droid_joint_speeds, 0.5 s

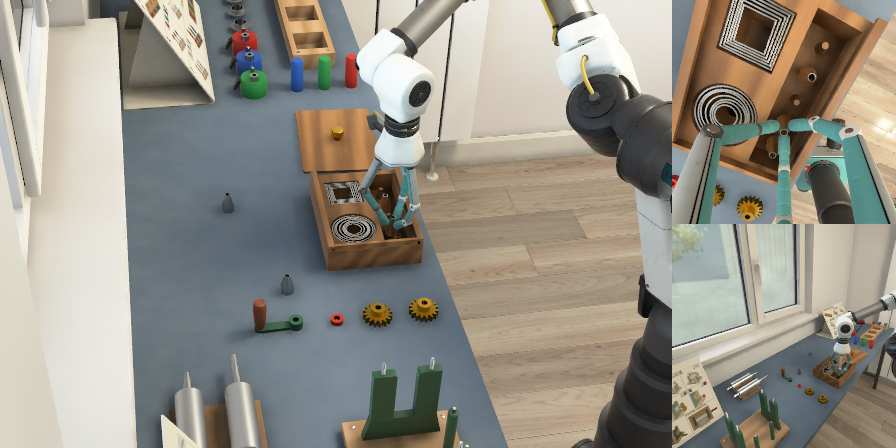R joints 51 123 -72 127 -84 61 35, 222 -483 48, 0 0 -100, -87 49 0, 11, tips 0 -13 199, 11 6 199, -9 5 199. Torso joints 309. Base. Camera 1167 669 1287, -44 -62 -64, -83 56 3

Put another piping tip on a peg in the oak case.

[0.00, 0.00, 0.00, 0.00, 0.00, 0.00, 0.00, 0.90, 0.000, -0.008, 0.001, 0.009, 0.007, 0.001, -0.015, 0.009, 0.002, 0.000, 0.000, 0.000, 0.000]
